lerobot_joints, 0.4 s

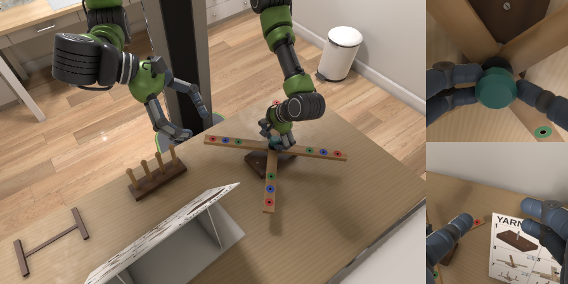R joints 10 21 98 68 -105 49, 662 -139 442, 64 51 -57, 62 -79 0, 47, tips 0 -33 146, 12 31 146, -12 32 147. L joints -5 31 39 17 -105 24, 546 148 95, 0 -1 -100, -94 -35 0, 27, tips 0 23 129, 12 -21 130, -12 -21 130. Torso joints 816. Base. Camera 1039 -211 874, -58 17 -80, 33 94 -4
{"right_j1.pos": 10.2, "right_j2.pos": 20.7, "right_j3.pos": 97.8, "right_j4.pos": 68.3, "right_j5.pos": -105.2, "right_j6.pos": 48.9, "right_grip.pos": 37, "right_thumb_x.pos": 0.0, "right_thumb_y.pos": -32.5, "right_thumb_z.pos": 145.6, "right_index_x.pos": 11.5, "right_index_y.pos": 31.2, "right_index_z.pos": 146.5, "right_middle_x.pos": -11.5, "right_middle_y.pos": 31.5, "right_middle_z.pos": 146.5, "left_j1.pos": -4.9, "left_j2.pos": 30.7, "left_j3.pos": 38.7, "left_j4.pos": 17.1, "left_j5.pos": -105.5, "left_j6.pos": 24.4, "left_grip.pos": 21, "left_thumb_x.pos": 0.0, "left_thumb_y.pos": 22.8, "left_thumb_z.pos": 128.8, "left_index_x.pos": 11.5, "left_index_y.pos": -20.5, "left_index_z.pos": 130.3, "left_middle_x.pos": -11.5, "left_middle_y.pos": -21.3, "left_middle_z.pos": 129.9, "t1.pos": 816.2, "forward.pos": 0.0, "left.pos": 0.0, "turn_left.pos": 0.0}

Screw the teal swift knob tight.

{"right_j1.pos": 10.2, "right_j2.pos": 20.8, "right_j3.pos": 97.6, "right_j4.pos": 68.4, "right_j5.pos": -105.3, "right_j6.pos": 48.9, "right_grip.pos": 37, "right_thumb_x.pos": 0.0, "right_thumb_y.pos": -32.5, "right_thumb_z.pos": 145.7, "right_index_x.pos": 11.5, "right_index_y.pos": 30.9, "right_index_z.pos": 146.4, "right_middle_x.pos": -11.5, "right_middle_y.pos": 31.6, "right_middle_z.pos": 146.4, "left_j1.pos": -12.5, "left_j2.pos": 31.0, "left_j3.pos": 38.2, "left_j4.pos": -16.8, "left_j5.pos": -105.2, "left_j6.pos": -25.1, "left_grip.pos": 9, "left_thumb_x.pos": 0.0, "left_thumb_y.pos": 14.6, "left_thumb_z.pos": 125.7, "left_index_x.pos": 11.5, "left_index_y.pos": -15.7, "left_index_z.pos": 128.4, "left_middle_x.pos": -11.5, "left_middle_y.pos": -16.0, "left_middle_z.pos": 128.1, "t1.pos": 816.0, "forward.pos": 0.2, "left.pos": -0.1, "turn_left.pos": 0.0}
